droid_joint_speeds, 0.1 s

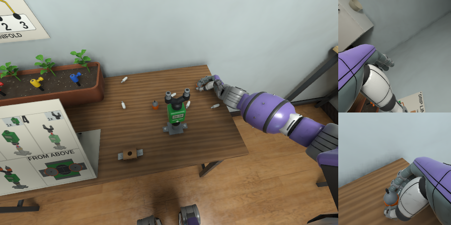R joints 47 46 -45 80 0 -19 122, 604 -276 21, 51 58 -64, 75 -66 0, 26, tips 15 24 125, 24 64 126, 6 65 126, -10 40 66. L joints 56 130 18 136 -107 99 3, 351 397 668, 95 30 -11, 32 -93 20, 96, tips 15 12 123, 21 -106 124, 4 -106 125, -13 -107 122. Torso joints 433. Base. Head -13 58. Camera 153 -15 561, 52 -12 -85, -22 -97 0

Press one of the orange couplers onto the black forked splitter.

[0.00, 0.00, 0.00, 0.00, 0.00, 0.00, 0.00, 0.90, 0.000, 0.010, -0.003, 0.000, 0.000, 0.000, 0.000, 0.000, 0.000, 0.000, 0.000, 0.000, 0.00, 0.00, 0.00, 0.00, 0.00, 0.00, 0.00, 0.00, 0.000, 0.000, 0.000, 0.000, 0.000, 0.000, 0.000, 0.000, 0.000, 0.000, 0.000, 0.000, 0.000, 0.000, 0.000, 0.00, 0.00, 0.00]
